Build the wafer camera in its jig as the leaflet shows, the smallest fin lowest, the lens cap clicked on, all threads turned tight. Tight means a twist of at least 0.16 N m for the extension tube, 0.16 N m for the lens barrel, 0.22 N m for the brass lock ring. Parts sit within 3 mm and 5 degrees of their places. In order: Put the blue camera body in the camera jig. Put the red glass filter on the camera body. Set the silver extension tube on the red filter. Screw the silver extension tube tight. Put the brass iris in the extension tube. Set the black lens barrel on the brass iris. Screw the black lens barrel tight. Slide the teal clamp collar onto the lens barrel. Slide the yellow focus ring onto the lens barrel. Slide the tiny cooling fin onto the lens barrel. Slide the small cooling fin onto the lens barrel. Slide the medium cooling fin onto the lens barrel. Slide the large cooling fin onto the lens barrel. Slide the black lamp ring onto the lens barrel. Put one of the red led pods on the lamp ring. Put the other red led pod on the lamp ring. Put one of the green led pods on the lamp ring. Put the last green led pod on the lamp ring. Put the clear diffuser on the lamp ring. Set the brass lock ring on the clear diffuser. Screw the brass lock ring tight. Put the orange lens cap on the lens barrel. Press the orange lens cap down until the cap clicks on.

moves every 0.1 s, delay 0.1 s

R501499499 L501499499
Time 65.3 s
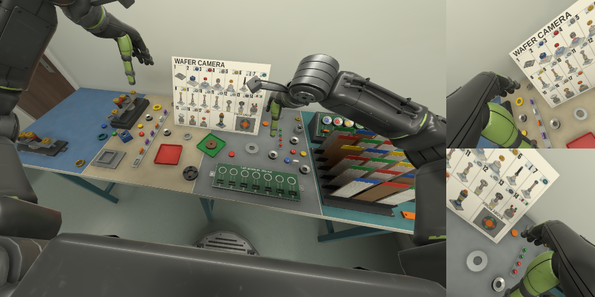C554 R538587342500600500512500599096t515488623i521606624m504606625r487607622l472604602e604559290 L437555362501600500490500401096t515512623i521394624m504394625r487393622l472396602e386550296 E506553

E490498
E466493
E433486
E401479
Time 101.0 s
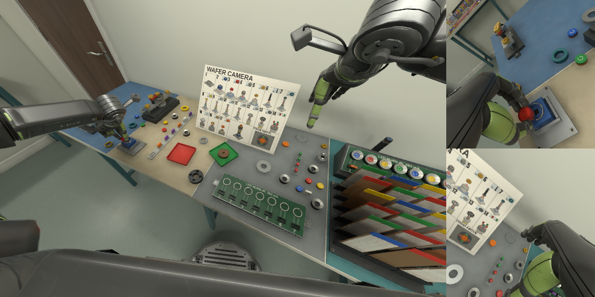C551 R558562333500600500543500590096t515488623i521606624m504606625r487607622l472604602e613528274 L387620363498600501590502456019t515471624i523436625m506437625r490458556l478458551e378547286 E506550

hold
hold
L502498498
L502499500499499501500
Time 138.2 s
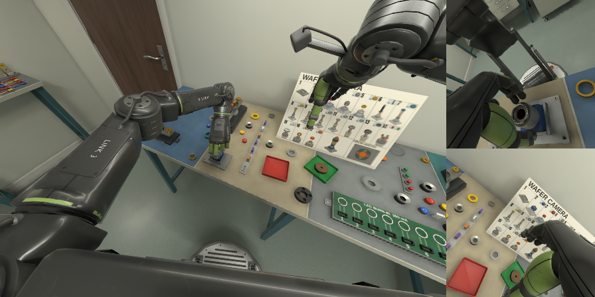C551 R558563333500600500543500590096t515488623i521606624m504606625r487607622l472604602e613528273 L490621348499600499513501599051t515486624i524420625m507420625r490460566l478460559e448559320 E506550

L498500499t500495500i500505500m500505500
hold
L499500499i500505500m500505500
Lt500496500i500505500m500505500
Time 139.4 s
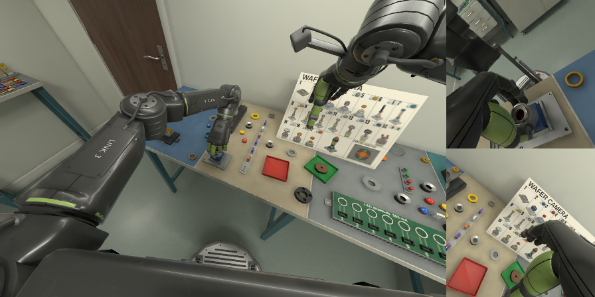C551 R558563333500600500543500590096t515488623i521606624m504606625r487607622l472604602e613528273 L489622348500600500544500590032t516477624i524432625m506429625r490460564l479460558e451558319 E506550

L499499499500553500500t500481496i499508498m500510497r500500497l500500498
L499499499500554500500t500480495i499508498r500500497l500500498
L499499499500554500500t500479495i499509498m500510497r500500497l500499498
L498499499499554500500r500500497l501499498
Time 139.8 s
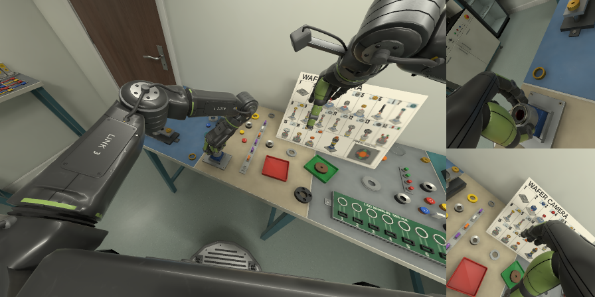C551 R557562333500600500543500590096t515488623i521606624m504606625r487607622l472604602e612527273 L490622348500600501598500521031t516477624i524432625m506429625r490460560l479460555e453549319 E506550

L498499499499554500500t499479495l500499498
L498500499500554500500
L498500499500554500500t499478494i499508498r500499498l500500498
L498500499500554500500e467488498
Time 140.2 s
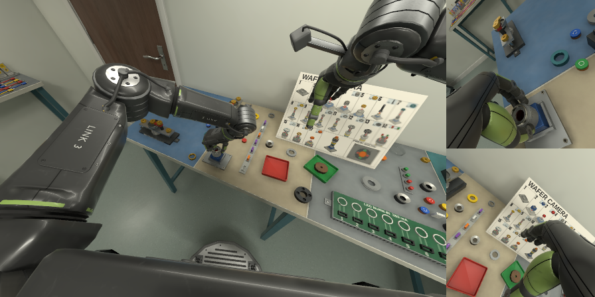C551 R557562333500600500543500590096t515488623i521606624m504606625r487607622l472604602e612527273 L490622348500600501588500452031t516478624i524433625m506430625r490460558l479459553e446543319 E506550

L498500499500554499500e459495497
L498500499500553499500t498479494m501509497r499499499l500499499
L498500499500553500500
L498500498500554500500
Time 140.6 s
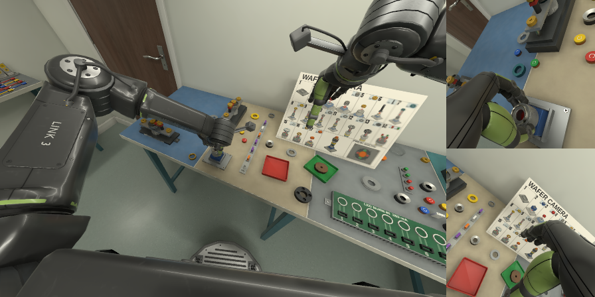C551 R557562333500600500543500590096t515488623i521606624m504606625r487607622l472604602e612527274 L491622348500600500526500403031t516478624i524433625m506430625r490459556l478459551e431539318 E506550

L498500499500554499500r500498500
L497500499500553499500
L497500499500546499500
L497501499499538499500e495483493
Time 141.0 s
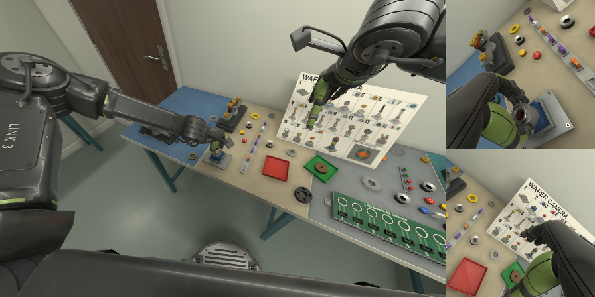C551 R558562333500600500543500590096t515488623i521606624m504606625r487607622l472604602e613528274 L491622348500600500443500418031t515477624i524432625m507429625r490457556l478458551e412535312 E506550

L498501499499533499500
L498499501500521499500
hold
hold
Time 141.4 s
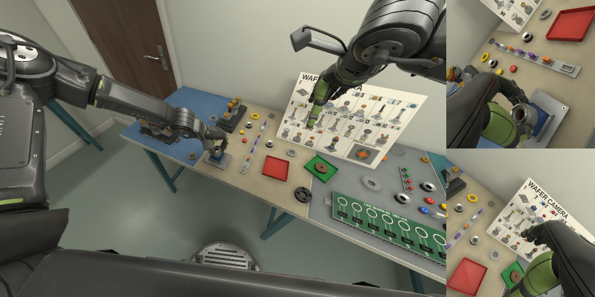C551 R558563333500600500543500590096t515488623i521606624m504606625r487607622l472604602e612528274 L491622347500600500419500441031t515477624i524432625m507428625r490457556l478458551e415528310 E506550

hold
Lt500488497i499505498m500507498e499502500
L498499500t500498500i500501500m500501500
Lt500502500i500498500m500498500e497503500
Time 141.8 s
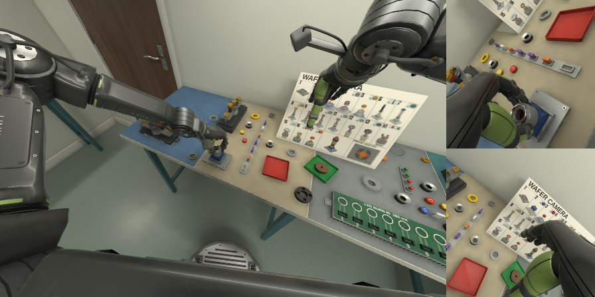C551 R558562333500600500543500590096t515488623i521606624m504606625r487607622l472604602e613527273 L491621347500600500419500441033t515477624i525432625m507428625r490457556l478458551e414528310 E506550

L499499499500497500500t500504500i500497500m500496500
L500500499499485500500t500507500i500490500m500493500r500501501l500501501e486524502
L500499499499471500500t500508500i499488500m500492500r500500503
L499498501500458500500t500505500m499496500r500502506l501502505
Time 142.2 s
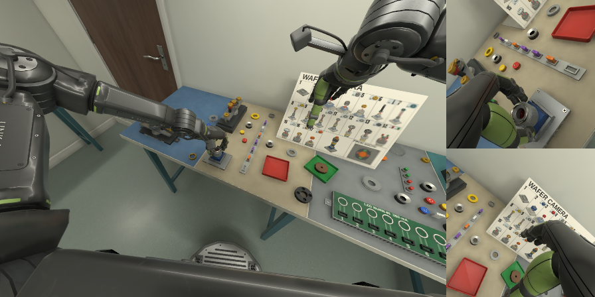C551 R558562333500600500543500590096t515488623i521606624m504606625r487607622l472604602e613527273 L491622347500600499429499429044t515483624i525425625m507422626r490457557l478459551e411533310 E506550

L500498501501450500500i499497500r500501503l501501504
L501499501501446500500i500501500r500503504
L501499501501446501500m500501500r500502504l501501503
L501499500500446501500r500501504
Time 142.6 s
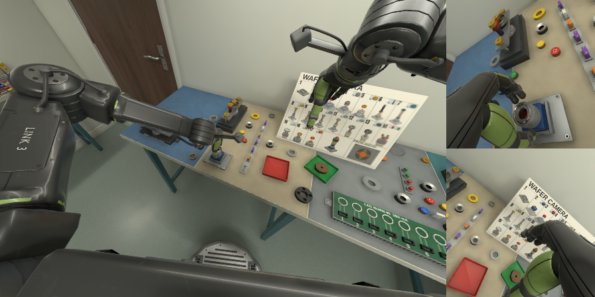C551 R558562333500600500543500590096t515488623i521606624m504606625r487607622l472604602e613527273 L491621348501600500496500400052t515486624i524419625m506419626r490460562l479460556e417541315 E506550

L500499499499446501500l500501502e549508511
L499500499499446501500l500500502e546504507
L499499499500445501500r500500501
L499499499500445501500
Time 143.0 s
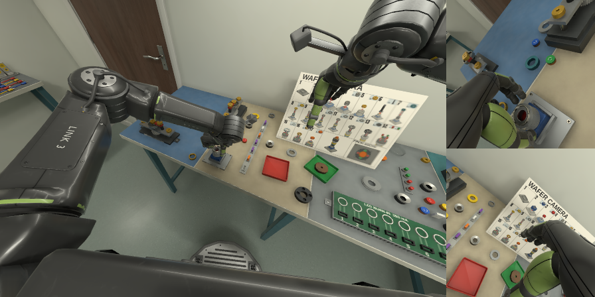C551 R558562333500600500543500590096t515488623i521606624m504606625r487607622l472604602e612527273 L490621348501600500577500436051t515486624i524420625m506420626r490460566l479461559e440545320 E506550

L498499499500446500500
L498500499500446500500e528509499
L498500499500446500500e527504498
L498499500500446501500e523504497
